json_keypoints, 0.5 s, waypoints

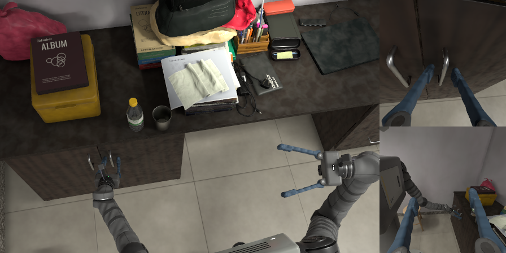R 300 -227 1227, 20 98 -7, 96 -18 23, 124. L 692 294 591, 83 -20 -53, -23 -97 0, 43. Camera -16 195 2355, 41 -15 -90, -23 -97 5
{"right": {"points": [276.6, -344.6, 1235.3, 231.4, -214.5, 1210.3, 369.1, -240.0, 1244.0]}, "left": {"points": [592.4, 317.8, 654.6, 684.3, 263.4, 591.5, 698.9, 324.6, 591.3]}}

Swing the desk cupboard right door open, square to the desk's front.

{"right": {"points": [276.5, -344.7, 1235.3, 231.3, -214.6, 1210.3, 369.0, -240.0, 1244.0]}, "left": {"points": [594.4, 317.1, 653.6, 691.1, 283.6, 590.1, 695.8, 303.1, 590.1]}}
